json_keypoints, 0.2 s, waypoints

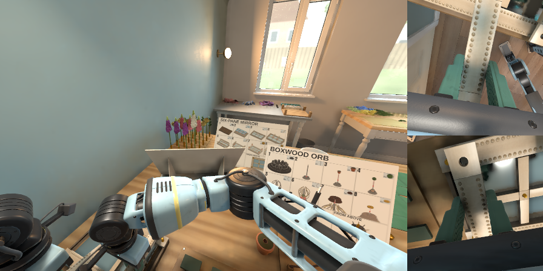R 462 61 62, 0 0 -100, 70 72 0, 29. L 459 202 134, 0 1 -100, -64 -77 0, 29. Base. Head -24 26. Camera 200 -38 567, 82 -37 -44, -41 -91 0
{"right": {"points": [462.3, 60.8, 182.2, 445.3, 43.7, 62.2, 479.3, 78.6, 62.3]}, "left": {"points": [459.6, 201.5, 254.4, 443.6, 183.5, 134.3, 474.8, 221.1, 134.5]}, "base": [0.0, 0.0, 0.000], "head": [-0.423, 0.456]}

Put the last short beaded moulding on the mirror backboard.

{"right": {"points": [457.5, 55.3, 180.2, 450.6, 48.4, 60.2, 464.6, 62.8, 60.3]}, "left": {"points": [459.4, 201.4, 254.6, 452.6, 194.5, 134.6, 465.5, 209.9, 134.7]}, "base": [-0.1, 0.0, 0.000]}
